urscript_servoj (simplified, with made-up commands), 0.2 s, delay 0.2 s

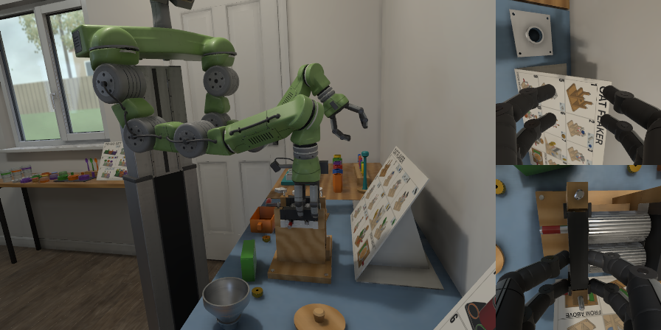R joints -22 26 46 34 135 136 33, 577 33 167, -5 9 -99, -49 87 11, 13, tips 19 -14 145, 18 15 145, -18 17 145, -18 -17 145. L joints 28 -14 70 85 131 133 -50, 511 430 321, 52 28 -81, 72 37 59, 51, tips 19 34 146, 18 -33 147, -18 -34 146, -18 34 146. Torso joints 749. Base. Camera 1018 -598 466, -70 68 -21, 70 71 -8
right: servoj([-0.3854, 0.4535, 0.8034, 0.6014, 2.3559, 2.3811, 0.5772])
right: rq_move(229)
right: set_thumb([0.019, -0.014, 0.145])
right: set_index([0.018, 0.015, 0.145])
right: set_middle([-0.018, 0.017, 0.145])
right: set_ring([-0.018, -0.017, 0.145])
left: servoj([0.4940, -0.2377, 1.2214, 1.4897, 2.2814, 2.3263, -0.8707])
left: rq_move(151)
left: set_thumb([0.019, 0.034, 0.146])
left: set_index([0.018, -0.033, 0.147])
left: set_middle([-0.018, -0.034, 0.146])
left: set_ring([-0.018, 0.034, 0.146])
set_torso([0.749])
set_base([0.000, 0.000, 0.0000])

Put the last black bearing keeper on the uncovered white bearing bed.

right: servoj([-0.3844, 0.4552, 0.7936, 0.6053, 2.3626, 2.3707, 0.5821])
right: rq_move(234)
right: set_thumb([0.019, -0.015, 0.145])
right: set_middle([-0.018, 0.018, 0.145])
left: servoj([0.4931, -0.2373, 1.2213, 1.4892, 2.2808, 2.3262, -0.8702])
left: set_index([0.018, -0.034, 0.147])
left: set_ring([-0.018, 0.035, 0.146])
set_base([0.000, 0.000, 0.0001])
